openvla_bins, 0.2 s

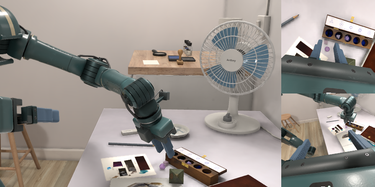R -203 45 519, 25 10 96, 96 -12 -24, 110. L 69 160 861, 35 78 53, 65 21 -73, 34. Camera 442, 1 -96 -27

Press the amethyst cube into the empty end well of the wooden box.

128 128 128 128 128 128 255 128 134 132 138 134 117 53
